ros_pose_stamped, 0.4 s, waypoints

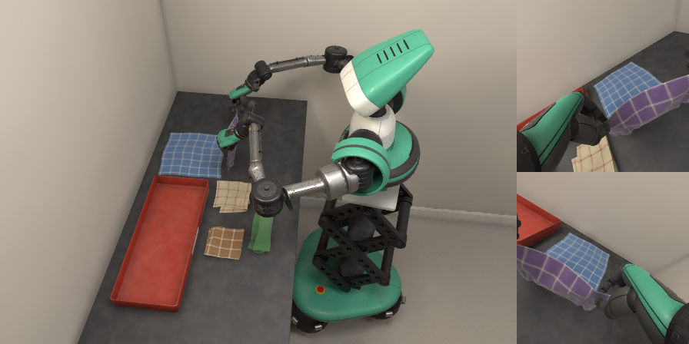R 580 -133 1003, -4 17 -98, 98 22 -1, 0, tips 16 38 123, 18 53 124, 6 45 62, -10 43 56, -22 42 51. L 534 73 1005, 3 -17 -98, -98 -21 1, 0, tips 15 -41 123, 16 -55 124, 7 -46 62, -10 -43 56, -22 -42 51. Base. Camera 14 1218 2229, 22 -64 -74, -94 -33 0
right_pose: {position: {x: 0.5803, y: -0.1332, z: 1.0032}, orientation: {x: -0.622, y: -0.778, z: -0.053, w: 0.071}}
right_gripper: {position: 0.0000}
right_thumb: {thumb_x: 0.0162, thumb_y: 0.0382, thumb_z: 0.1231}
right_index: {index_x: 0.0175, index_y: 0.0532, index_z: 0.1239}
right_middle: {middle_x: 0.0063, middle_y: 0.0449, middle_z: 0.0625}
right_ring: {ring_x: -0.0097, ring_y: 0.0434, ring_z: 0.0556}
right_little: {little_x: -0.0218, little_y: 0.0421, little_z: 0.0510}
left_pose: {position: {x: 0.5345, y: 0.0735, z: 1.0053}, orientation: {x: 0.775, y: -0.626, z: 0.065, w: 0.058}}
left_gripper: {position: 0.0000}
left_thumb: {thumb_x: 0.0153, thumb_y: -0.0410, thumb_z: 0.1232}
left_index: {index_x: 0.0164, index_y: -0.0551, index_z: 0.1239}
left_middle: {middle_x: 0.0069, middle_y: -0.0455, middle_z: 0.0625}
left_ring: {ring_x: -0.0098, ring_y: -0.0429, ring_z: 0.0559}
left_little: {little_x: -0.0216, little_y: -0.0416, little_z: 0.0511}
base: {forward: 0.0000, left: 0.0000, turn_left: 0.000}

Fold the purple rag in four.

right_pose: {position: {x: 0.5873, y: -0.1315, z: 1.0039}, orientation: {x: -0.624, y: -0.776, z: -0.056, w: 0.070}}
right_thumb: {thumb_x: 0.0168, thumb_y: 0.0487, thumb_z: 0.1194}
right_index: {index_x: 0.0187, index_y: 0.0437, index_z: 0.1200}
right_middle: {middle_x: 0.0062, middle_y: 0.0448, middle_z: 0.0628}
right_ring: {ring_x: -0.0102, ring_y: 0.0430, ring_z: 0.0557}
right_little: {little_x: -0.0214, little_y: 0.0418, little_z: 0.0512}
left_pose: {position: {x: 0.5425, y: 0.0746, z: 1.0069}, orientation: {x: 0.776, y: -0.625, z: 0.067, w: 0.055}}
left_thumb: {thumb_x: 0.0162, thumb_y: -0.0509, thumb_z: 0.1199}
left_index: {index_x: 0.0178, index_y: -0.0454, index_z: 0.1201}
left_middle: {middle_x: 0.0069, middle_y: -0.0455, middle_z: 0.0624}
left_ring: {ring_x: -0.0099, ring_y: -0.0431, ring_z: 0.0555}
left_little: {little_x: -0.0213, little_y: -0.0416, little_z: 0.0512}
base: {forward: -0.0001, left: 0.0000, turn_left: 0.000}
